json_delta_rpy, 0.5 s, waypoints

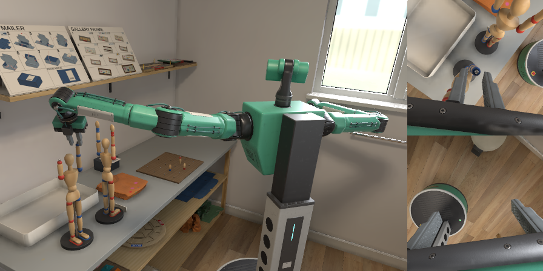R 419 -456 280, 0 0 -100, 0 -100 0, 110. L 72 903 456, 38 -10 -92, -27 -96 0, 24. Base. Camera -1159 783 927, 89 -30 -34, -30 -95 6

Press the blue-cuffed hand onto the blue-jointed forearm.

{"right": {"position": {"x": 0.1, "y": 0.3, "z": 0.1}, "rotation": {"roll": 0.1, "pitch": 0.0, "yaw": 0.0}}, "left": {"position": {"x": 56.2, "y": -38.8, "z": 90.6}, "rotation": {"roll": -1.8, "pitch": -6.6, "yaw": 3.7}}, "base": {"forward": -0.2, "left": -0.2, "turn_left": -0.1}}
